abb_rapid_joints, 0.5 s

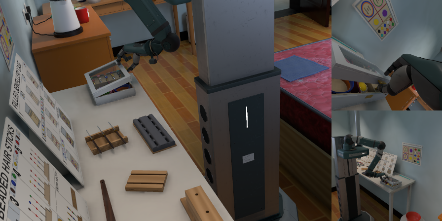R joints -51 94 118 -107 0, 298 316 87, 39 47 -79, 50 61 61, 18, tips 15 23 124, 15 70 125, 6 44 74. Torso joints 881. Base. Camera -1127 507 615, 86 -20 -47, -30 -94 -14
MoveAbsJ [-50.8,94.0,118.0,-106.8,0.0], vmax, fine, tool0;
g_MoveTo 18.3;
Set_thumb [15.0,23.4,124.3];
Set_index [14.8,69.7,125.3];
Set_middle [6.2,43.7,74.3];
Set_torso [881.1];
Set_base [0.0,0.0,0.0];

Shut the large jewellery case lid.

MoveAbsJ [-49.0,102.9,110.4,-112.1,0.0], vmax, fine, tool0;
g_MoveTo 17.5;
Set_thumb [15.0,24.3,124.3];
Set_index [15.4,70.1,125.2];
Set_middle [6.1,44.1,74.0];
